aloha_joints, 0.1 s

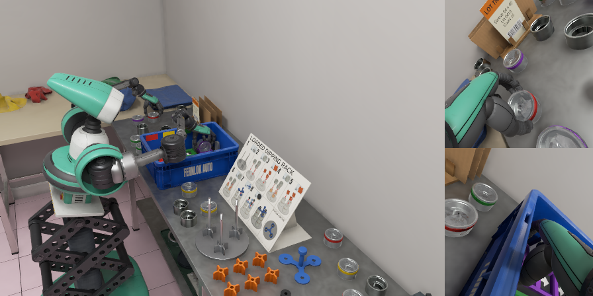R joints 109 -2 -93 68 54 -76 76, 639 129 54, 10 -1 -100, 100 0 10, 68, tips 15 4 124, 24 88 125, 6 88 125, -10 41 60, -22 40 55. L joints 100 86 -83 64 115 -65 -48, 520 612 40, 0 0 -100, -94 34 0, 60, tips 16 -10 124, 24 -84 125, 6 -86 125, -10 -40 63, -21 -39 57. Torso joints 144. Base. Camera -84 -1572 1059, 38 79 -49, 90 -43 1
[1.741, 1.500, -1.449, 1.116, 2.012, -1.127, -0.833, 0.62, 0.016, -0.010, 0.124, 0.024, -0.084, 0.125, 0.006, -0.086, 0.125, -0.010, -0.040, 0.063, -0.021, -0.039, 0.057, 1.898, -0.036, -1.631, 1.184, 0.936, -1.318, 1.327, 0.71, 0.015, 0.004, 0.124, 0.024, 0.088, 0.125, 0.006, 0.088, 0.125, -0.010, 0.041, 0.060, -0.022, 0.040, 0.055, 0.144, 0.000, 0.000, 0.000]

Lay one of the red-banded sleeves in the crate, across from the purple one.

[1.768, 1.495, -1.422, 1.115, 1.979, -1.167, -0.807, 0.47, 0.016, -0.030, 0.122, 0.023, -0.072, 0.125, 0.006, -0.076, 0.124, -0.010, -0.040, 0.060, -0.020, -0.040, 0.056, 1.916, -0.029, -1.612, 1.194, 0.947, -1.337, 1.316, 0.69, 0.015, 0.006, 0.124, 0.024, 0.088, 0.125, 0.007, 0.088, 0.125, -0.010, 0.041, 0.065, -0.021, 0.039, 0.058, 0.144, 0.000, 0.000, 0.000]
